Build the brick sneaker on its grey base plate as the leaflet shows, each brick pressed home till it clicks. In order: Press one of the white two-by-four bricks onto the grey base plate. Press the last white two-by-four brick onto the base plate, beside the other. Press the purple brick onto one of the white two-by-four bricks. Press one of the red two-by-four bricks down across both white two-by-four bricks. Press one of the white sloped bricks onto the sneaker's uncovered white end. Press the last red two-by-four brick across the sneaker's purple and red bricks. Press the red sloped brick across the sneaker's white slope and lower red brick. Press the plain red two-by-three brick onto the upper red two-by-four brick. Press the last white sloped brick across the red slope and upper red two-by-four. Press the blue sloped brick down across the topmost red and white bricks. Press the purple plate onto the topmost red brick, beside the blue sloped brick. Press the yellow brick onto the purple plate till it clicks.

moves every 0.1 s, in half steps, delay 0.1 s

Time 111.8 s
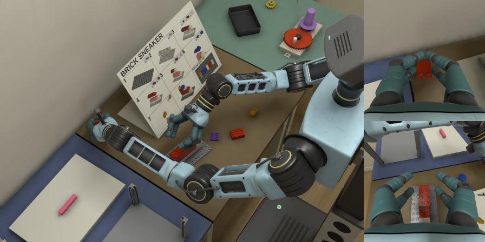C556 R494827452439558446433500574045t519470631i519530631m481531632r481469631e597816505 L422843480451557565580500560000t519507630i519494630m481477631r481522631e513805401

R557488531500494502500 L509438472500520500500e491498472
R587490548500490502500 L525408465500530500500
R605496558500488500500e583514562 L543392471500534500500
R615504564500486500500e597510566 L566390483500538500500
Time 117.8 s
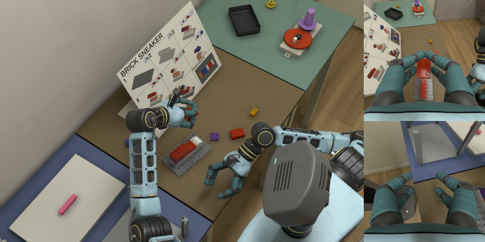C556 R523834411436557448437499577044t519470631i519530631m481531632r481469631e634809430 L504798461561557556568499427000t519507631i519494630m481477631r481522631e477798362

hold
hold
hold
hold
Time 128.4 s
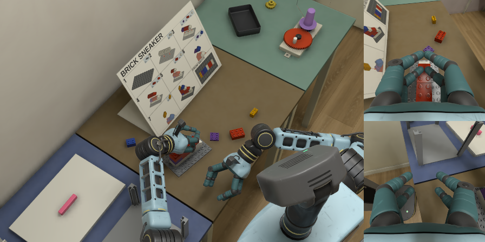C556 R523834410436557448437500577044t519470631i519530631m481531632r481469631e634809427 L506839463561557556567501426000t519506632i519492631m481492631r481508631e483808356

L499520497t500495498i500506498m500505498r500495498
L497520496i500506497m500506498r500495498
Li500506497r500495498
hold
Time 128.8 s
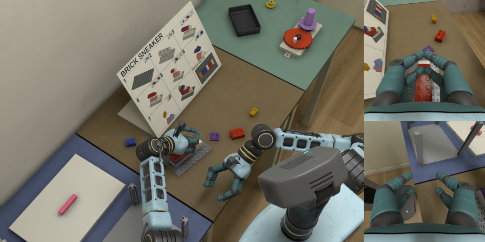C556 R523834410436557448437499577044t519470631i519530631m481531632r481469631e633809427 L507840463561556556567501426000t519505632i519493632m481492631r481507631e484808357

hold
R505484521500506500500 L497486496497502501500t500497498i500505497m500505498e500502500
R513470545500514500500 L497454492497504501500t500506500i500496499m500497500r500504500e492498498
R524466576500518500500 L498412478500510500500t500518500i500484500m500485500r500516501e479494493
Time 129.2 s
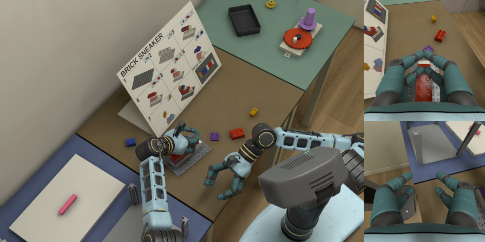C556 R524833412435557449438499579044t519470631i519530631m481531632r481469631e634809428 L506839463561557555567501426000t519505631i519493631m481493631r481506631e484808357

R534470594500522500500 L499380463504516497500t500525500i500477500m500478500r500523500e469486491
R539480606500522500500 L501368451504522497500r500520500e465480493
R540490613500522500500 L501366446504522497500t500510500i500488500m500488500e467476499
R539500620500520500500 L503366447502522496500t500503500
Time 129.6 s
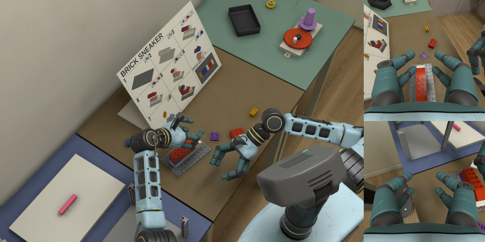C556 R529828428430557457448500585044t519470631i519530631m481531632r481469631e640802429 L506821458566556551560501420040t519529631i519473631m481474631r481526631e480807355

R540508622501520498500 L503366450502522496500
R539512620501520498500 L508364450502520496500
R540516618501520498500 L512364450501518498500
R541524616500520500500 L517364450498514499500e483456520
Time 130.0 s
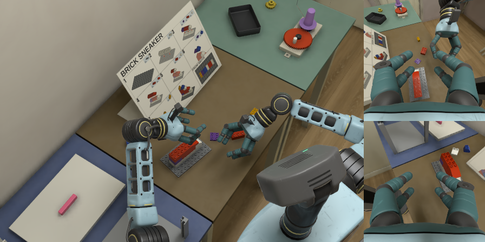C556 R535829448426557465458500591044t519470631i519530631m481531632r481469631e643798430 L507799450572554544551501414044t519530631i519470631m481471631r481530631e474802356

R539532615500520500500 L521364450498510499500e487452525
R537544607501520498500 L525364452497506501500e491450527
R533554596501520498500 L531364453498504504500
R526558572503518499500 L536366456497498505500
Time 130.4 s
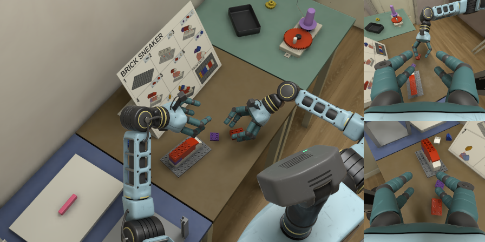C556 R541835468422557473467501595044t519470631i519530631m481531632r481469631e641799430 L510777443573555540547501412044t519530631i519470631m481471631r481530631e472794359

R516556547503514499500 L543368457496492507500
R508540524 L552372457494484511500
L558378458491476513500e508416533
L561394464490468515500
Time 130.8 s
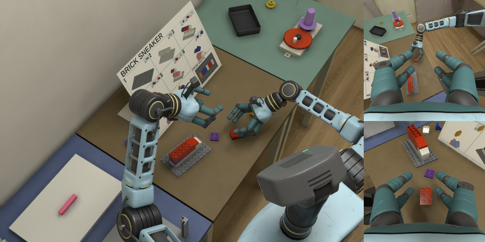C556 R544843476421557479474500597044t519470631i519530631m481531632r481469631e638803430 L517756436568560542552501415044t519530631i519470631m481471631r481530631e470783364

R501502498 L562414471487462516500e511404526
L558438479487458516500e505406516
L552460482485456515500e508414511
L544482485485456515500e504422502
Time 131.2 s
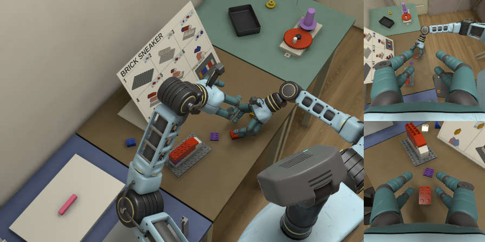C556 R544844476421557479475500597044t519470631i519530631m481531632r481469631e638803430 L527743432552570550569501428044t519530631i519470631m481471631r481530631e472768368

L539502486484456514500e506432501
L532528487482456513500e497440492
L523552485483458511500e494460490
L515584481485462508500e489500492
